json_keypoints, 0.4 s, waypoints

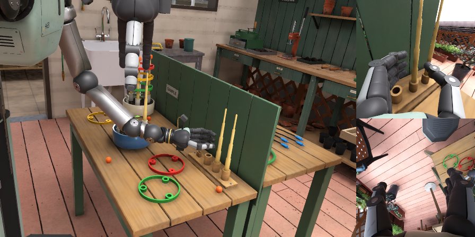R 386 -405 1237, 0 0 -100, 0 100 0, 126, tips 0 -75 145, 23 74 147, 0 74 147, -23 74 147. L 678 77 855, 97 -23 -1, -23 -97 0, 36, tips 0 27 145, 23 -26 147, 0 -26 147, -23 -26 146. Base. Camera 404 -933 1363, 12 92 -38, 99 -10 10
{"right": {"points": [385.8, -405.5, 1357.4, 385.5, -478.3, 1237.2, 385.5, -332.2, 1237.6], "thumb": [0.0, -75.3, 145.1], "index": [23.0, 73.6, 146.7], "middle": [0.0, 73.6, 146.7], "ring": [-23.0, 73.6, 146.7]}, "left": {"points": [561.3, 105.0, 855.6, 671.6, 50.2, 854.8, 684.5, 104.4, 854.6], "thumb": [0.0, 27.5, 145.2], "index": [23.0, -25.8, 146.6], "middle": [0.0, -25.9, 146.6], "ring": [-23.0, -26.4, 146.3]}, "base": [0.0, 0.0, 0.000]}

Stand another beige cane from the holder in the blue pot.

{"right": {"points": [386.1, -405.6, 1357.3, 385.7, -478.5, 1237.2, 385.8, -332.4, 1237.5]}, "left": {"points": [588.5, 98.2, 855.6, 699.8, 47.2, 854.8, 710.8, 93.8, 854.6], "thumb": [0.0, 23.5, 144.2], "index": [23.0, -23.1, 146.6], "middle": [0.0, -23.1, 146.6], "ring": [-23.0, -24.8, 147.3]}, "base": [-0.1, 0.0, 0.000]}
